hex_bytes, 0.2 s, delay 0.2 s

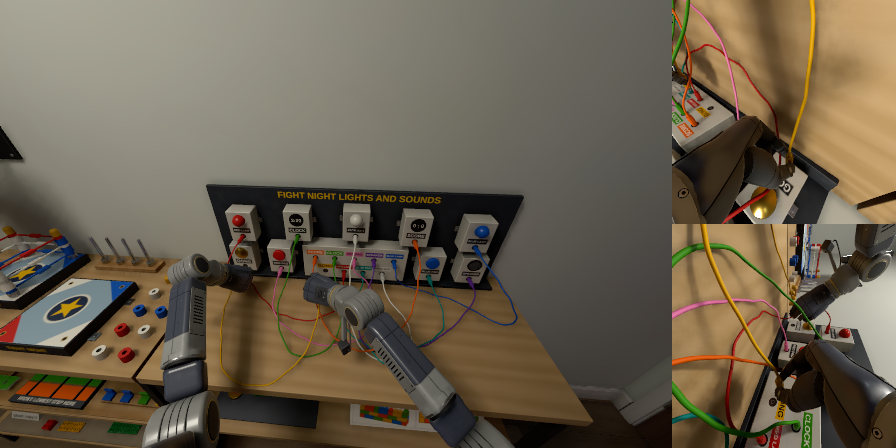R -46 552 501, 4 59 80, -99 -8 12, 1, tips 12 36 124, 16 58 125, 6 45 63, -11 43 56, -22 42 51. L -323 572 572, -31 48 82, -82 -58 3, 2, tips 15 -34 125, 16 -58 126, 7 -44 65, -10 -42 57, -22 -41 52. Base. Camera 627, 0 54 84, 100 0 0

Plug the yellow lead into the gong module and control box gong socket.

7B17F58F8800800800FFF8008008008008008008008008008008008008008008007E080582A8067E1815FFF800800800800800800800800800800800800800800800800800800
